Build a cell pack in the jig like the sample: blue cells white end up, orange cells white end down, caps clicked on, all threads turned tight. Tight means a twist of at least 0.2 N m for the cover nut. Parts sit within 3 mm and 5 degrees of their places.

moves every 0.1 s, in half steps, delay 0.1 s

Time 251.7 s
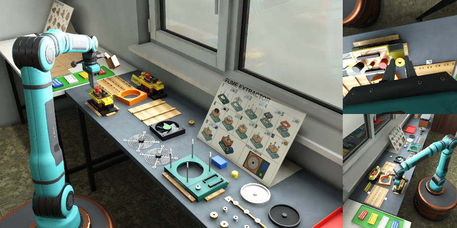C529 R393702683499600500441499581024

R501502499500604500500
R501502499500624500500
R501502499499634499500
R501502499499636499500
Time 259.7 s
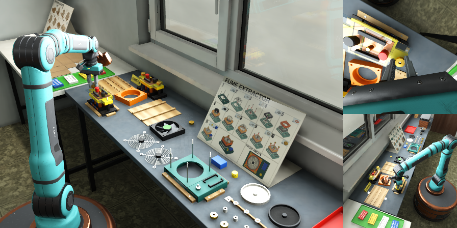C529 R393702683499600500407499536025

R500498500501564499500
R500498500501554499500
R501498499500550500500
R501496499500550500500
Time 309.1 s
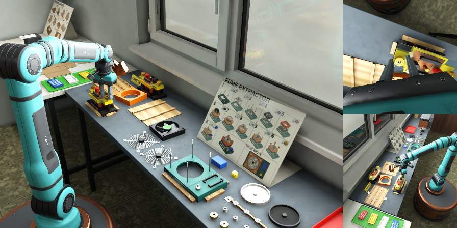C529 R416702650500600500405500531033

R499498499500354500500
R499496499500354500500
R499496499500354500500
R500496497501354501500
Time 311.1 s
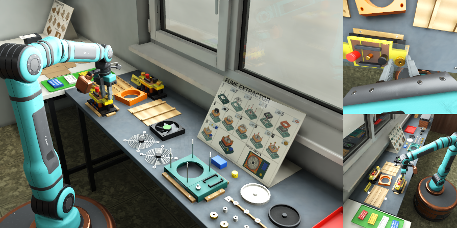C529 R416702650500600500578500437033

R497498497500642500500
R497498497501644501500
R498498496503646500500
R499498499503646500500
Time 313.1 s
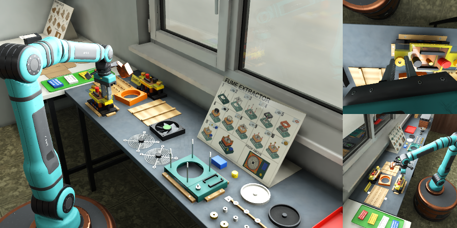C529 R416702650500600500438500578025

R499498499500646500500
R499498499500646500500
R499498499500644500500
R499498499500620500500
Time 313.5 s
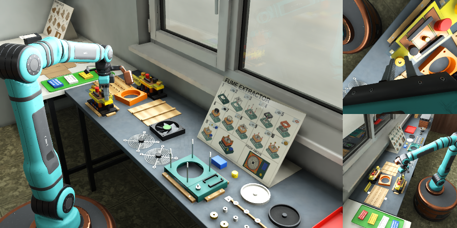C529 R416702650500600500505500600025

R499498499500590500500
R499498499500564500500
R499498499500552500500
R499498499500548500500
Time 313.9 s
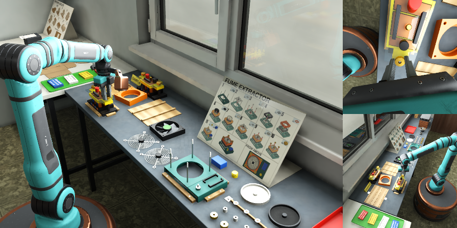C529 R416702650500600500557500582025

R499498499500550500500
R499498499500572500500
R499498499500602500500
R499498499500628500500
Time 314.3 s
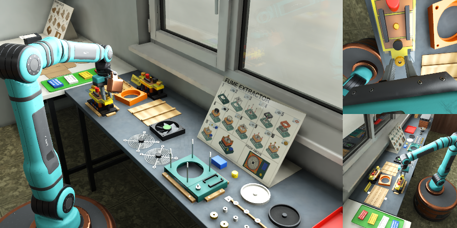C529 R416702650500600500584500555025

R499498499500638500500
R499498499500608500500
R499498499501564501500
hold
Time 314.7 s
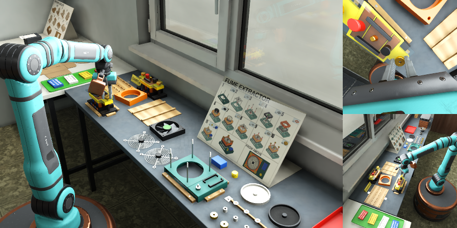C529 R416702650500600500600500498025

hold
hold
hold
R499498499500454500510
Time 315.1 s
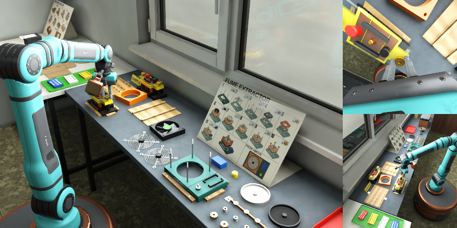C529 R416702650500600500600500491025

R499498499500408500508
R499498499500372500500
R499496499500360500500
R499496499500356500500
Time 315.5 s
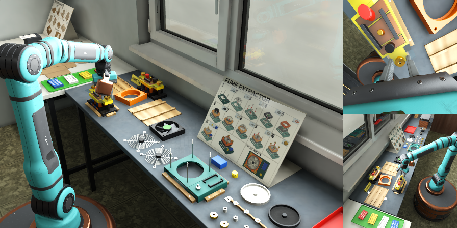C529 R416702650500600500592500539033

R499496499500354500500
R497498497500352500500
R498498496500352500500
R498498496501354499500
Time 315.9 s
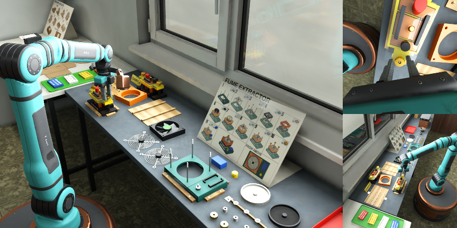C529 R416702650500600500534501594033

R500498497501354499500
R499496499501354499500
R499496499500354500500
R499496499500354500500
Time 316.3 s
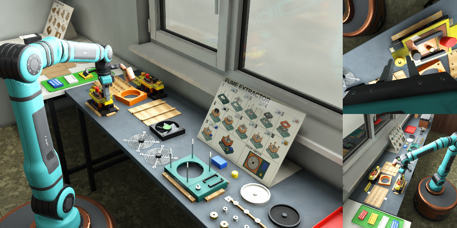C529 R416702650500600500453500589033

R500498497501354501500
R500498497501352501500
R500498497501352501500
R499498499500354500500
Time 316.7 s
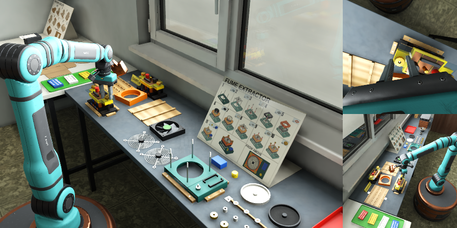C529 R416702650500600500401500515033

R499498499500354500500
R499498499500354500500
R500496497500354500500
R500496497500354500500
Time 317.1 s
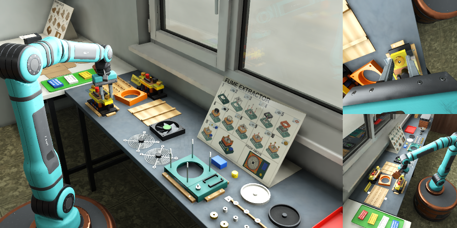C529 R416702650500600500422500437033

R500496497500354500500
R499498499500354500500
R499498499499354501500
R499498499499354501500
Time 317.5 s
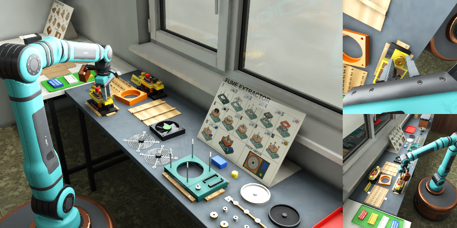C529 R416702650500600500493500400033

R500498497499352501500
R500498497500352500500
R499498499500360500500
R499498499500400500500
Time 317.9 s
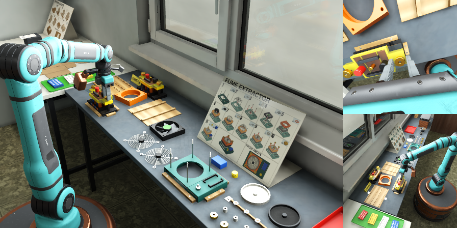C529 R416702650500600500561500421033

R499496499500444500500
hold
hold
hold
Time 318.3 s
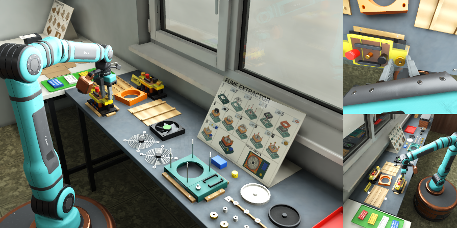C529 R416702650500600500584500446033

hold
R499498499500546500467
R499498499500592500500
R500498497500630500500
R499498499500642500500
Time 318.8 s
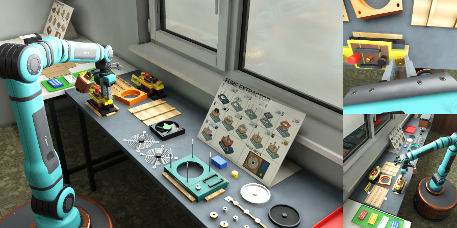C529 R416702650500600500572500431025

R499498499500646500500
R499498499500646500500
R499498499500648500500
R499498499500642500500
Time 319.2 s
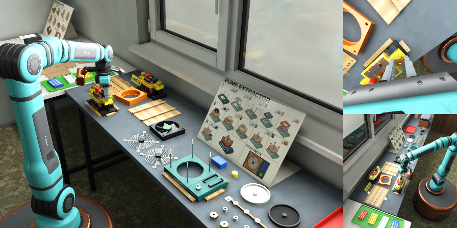C529 R416702650500600500489500401025

R497498500501616499500
R497498500501586499500
R497498500501562499500
R497498500500552500500
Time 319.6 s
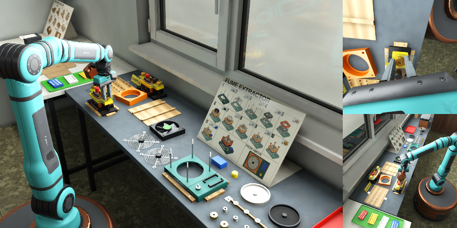C529 R416702650500600499436500423025

R497498500501548501500
R497498500501552501500
R497498500503576500500
R497498500501606499500
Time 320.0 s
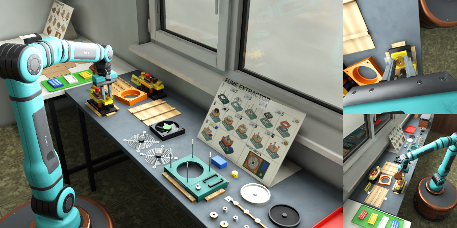C529 R416702650500600499416500445025

R497498500501630499500
R497498500501638499500
R497498500501616499500
R499498501501588499500
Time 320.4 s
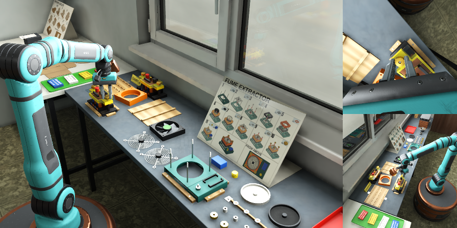C529 R416702650500600499400500507025

R500498500501564499500
R500498500501554499500
R499498499500550500500
R499498499500550500500
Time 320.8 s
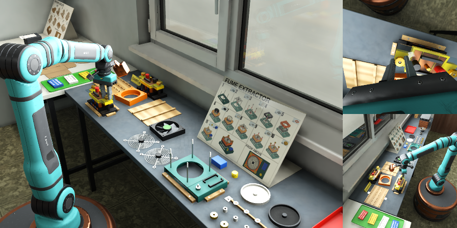C529 R416702650500600500413500550025

R499498499500572500500
R499498499501602499500
R499498499501628499500
R499498499500640500500
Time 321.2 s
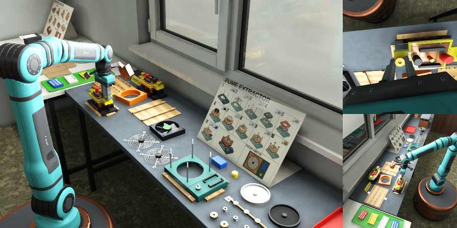C529 R416702650500600500439500579025

R499498499500644500500
R499498499500644500500
R499498499500622500500
R499498499500592500500
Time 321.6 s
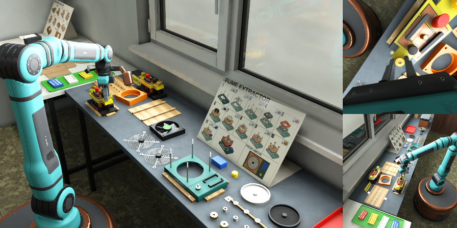C529 R416702650500600500514500599025

R499498499500566500500
R499498499500554500500
R499498499500550500500
R499498499500548500500
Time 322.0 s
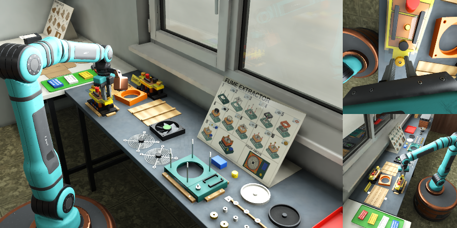C529 R416702650500600500556500583025

R499498499500570500500
R499498499500600500500
R499498499500626500500
R499498499500638500500
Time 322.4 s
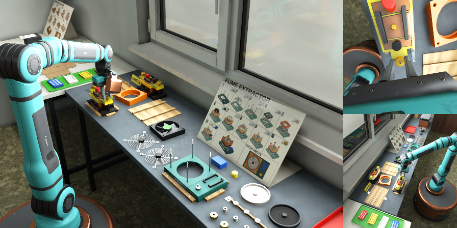C529 R416702650500600500588500548025

R499498499500612500500
R499498499500568500500
hold
hold
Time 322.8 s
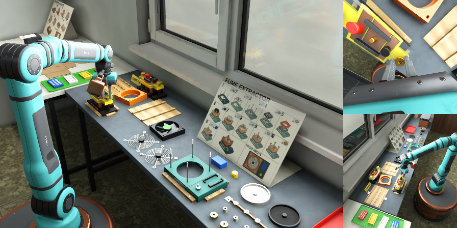C529 R416702650500600500600500495025

hold
hold
R497498497500454500510
R497498497500408500508
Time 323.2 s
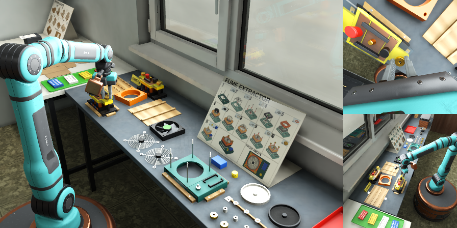C529 R416702650500600500600500491025

R500498497500372500500
R500498497501360501500
R500498497500356500500
R499498499500354500500
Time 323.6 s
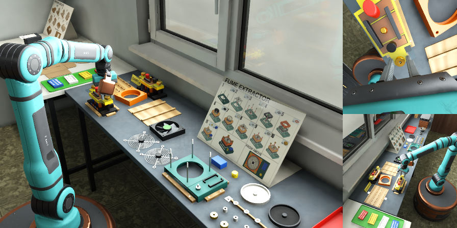C529 R416703650500600500588500547033

R499496499501354499500
R499496499501354499500
R500496497501354499500
R498498496500354500500
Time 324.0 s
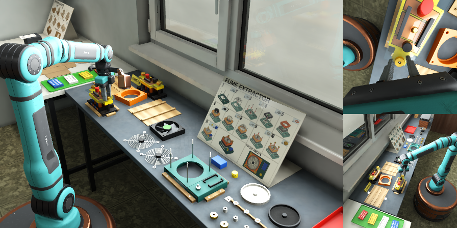C529 R416703650500600500525500597033

R500498497500354500500
R499498499501354501500
R499498499501354501500
R499498499501356501500
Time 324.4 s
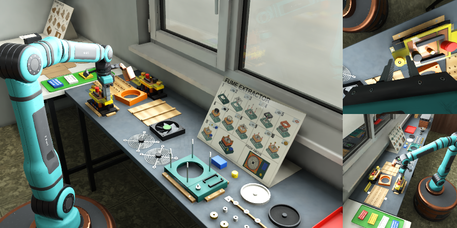C529 R416703650500600499446501584033

R500498497500356500500
R500496497500354500500
R500496497500354500500
R499496499501354501500
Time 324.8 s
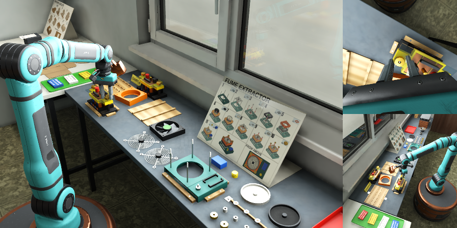C529 R416703650500600499402500518033

R499498499501354501500
R499498499501362501500
R500498497500400500500
hold
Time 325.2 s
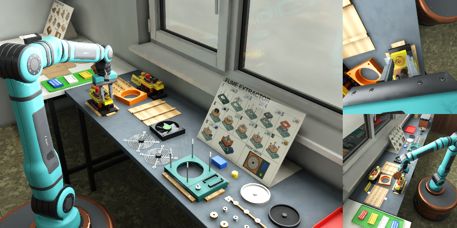C529 R416703650500600500420500440033

hold
hold
hold
hold
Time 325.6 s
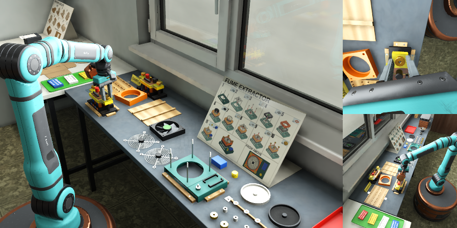C529 R416703650500600500436500423033

R497498497500546500467
R497498497500590500500
R499498499500626500500
R499498499501640499500
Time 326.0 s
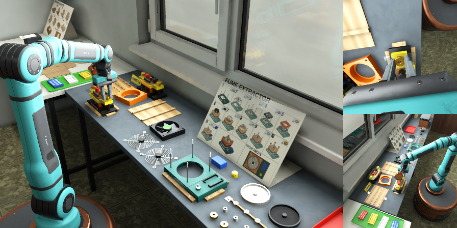C529 R416703650500600499417500444025

R499498499501644499500
R499498499501646499500
R499498499500646500500
R499498499501646499500
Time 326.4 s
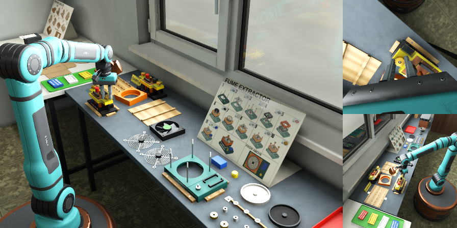C529 R416703650500600500402500521024

R499498499501644499500
R499498499500644500500
R499498499500646500500
R499498499500646500500
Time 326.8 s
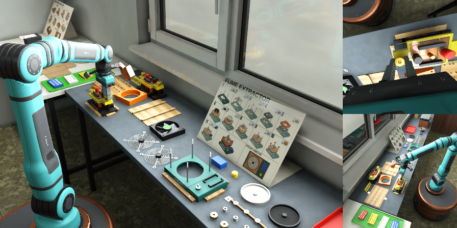C529 R416703650500600500449500586024

R499498499500646500500
R499498499500644500500
R499498499500644500500
R499498499500646500500
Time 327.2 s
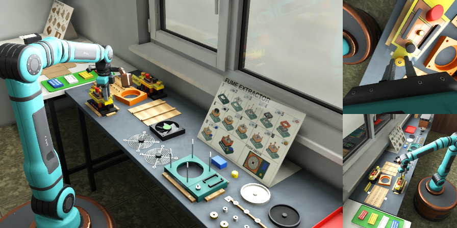C529 R416703650500600500528500596024

R499498499500646500500
R499498499500642500500
R499498499500476500500
hold
